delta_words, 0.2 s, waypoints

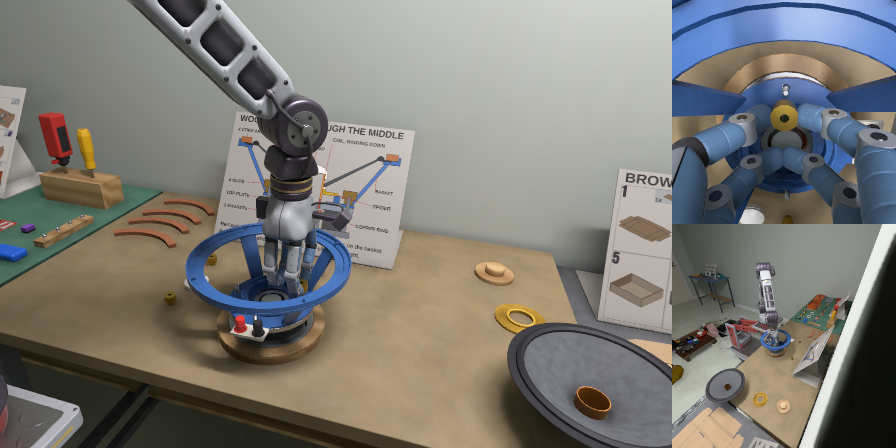R -55 386 567, -1 100 1, -26 0 -97, 15, tips 19 -15 146, 18 16 146, -18 4 146, -18 -7 146. Base. Camera 488, 2 45 89, 100 -5 0

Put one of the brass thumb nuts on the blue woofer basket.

R right 6 down 1 near 3 tipaway 0 close 15t500511495i500483494m500485492r500514493 B500500500
